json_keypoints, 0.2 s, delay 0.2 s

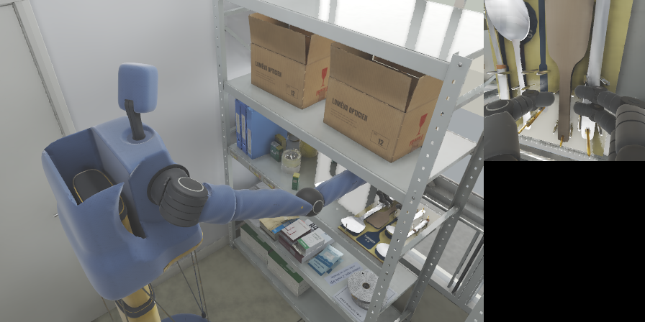R 1083 -431 1038, -4 -23 -97, 4 97 -23, 31, tips 0 -27 158, 15 26 160, -15 26 160. Base. Camera -280 -1053 2371, 46 64 -62, 80 -60 -3
{"arm": {"points": [1087.9, -403.5, 1154.6, 1081.9, -456.0, 1043.9, 1083.8, -406.5, 1032.0], "thumb": [0.0, -27.4, 158.5], "index": [15.2, 25.8, 160.4], "middle": [-15.2, 26.4, 159.8]}, "base": [0.0, 0.0, 0.000]}

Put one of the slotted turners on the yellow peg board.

{"arm": {"points": [1081.5, -360.9, 1187.7, 1072.6, -406.7, 1074.2, 1073.6, -356.4, 1065.3], "thumb": [0.0, -28.0, 158.5], "index": [15.2, 26.6, 160.4], "middle": [-15.2, 26.5, 159.7]}}
